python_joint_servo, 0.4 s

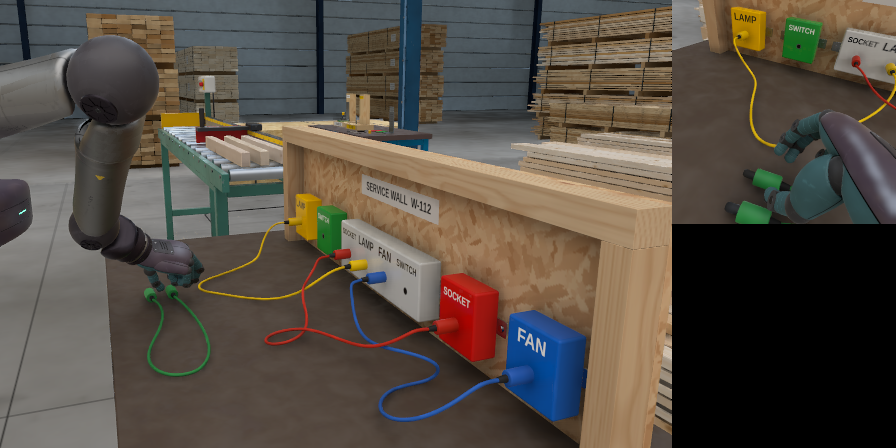R joints 22 81 42 132 -12 -50 -25, 341 269 35, -8 52 -85, 92 37 14, 36, tips 14 21 124, 24 72 125, 6 72 125, -10 41 65, -21 39 59. Torso joints 765. Base. Camera 602 -849 412, 5 97 -23, 100 -5 0
arm.servo_j([0.388, 1.418, 0.734, 2.309, -0.215, -0.872, -0.441])
arm.gripper.move(0.036)
arm.move_thumb(0.014, 0.021, 0.124)
arm.move_index(0.024, 0.072, 0.125)
arm.move_middle(0.006, 0.072, 0.125)
arm.move_ring(-0.010, 0.041, 0.065)
arm.move_little(-0.021, 0.039, 0.059)
torso.move(0.765)
base.move(0.000, 0.000, 0.000)

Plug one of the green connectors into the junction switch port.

arm.servo_j([0.355, 1.482, 0.709, 2.266, -0.240, -0.902, -0.445])
arm.gripper.move(0.022)
arm.move_thumb(0.015, 0.029, 0.124)
arm.move_index(0.024, 0.065, 0.125)
arm.move_middle(0.006, 0.063, 0.125)
